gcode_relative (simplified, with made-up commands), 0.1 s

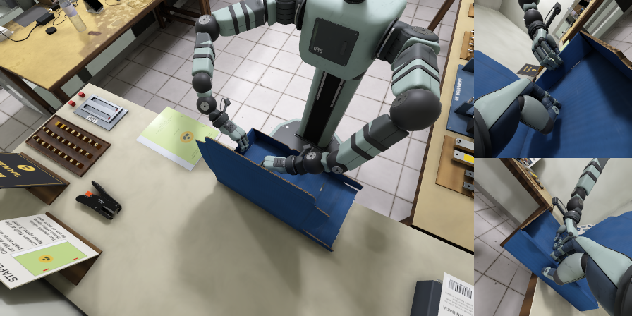R 493 -96 836, 0 27 -96, 1 96 27, 11, tips 12 29 104, 15 51 105, 4 53 105, -10 54 102. L 515 27 811, 16 -32 -93, -40 84 -36, 0, tips 18 -37 67, 14 -42 105, 5 -37 63, -9 -34 55. Base. Camera 847 232 1606, -34 -35 -87, -63 77 -6

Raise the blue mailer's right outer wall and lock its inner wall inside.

T1 G91 G1 X0.6 Y1.4 Z-1.0 A-2.1 B-0.1 C0.0 S0.6
T1 M100 (thumb) -4.0 -14.0 7.0
T1 M100 (index) -1.0 9.0 4.0
T1 M100 (middle) 0.0 6.0 3.0
T1 M100 (ring) -0.5 1.6 1.0
T2 G91 G1 X0.0 Y-0.2 Z-0.6
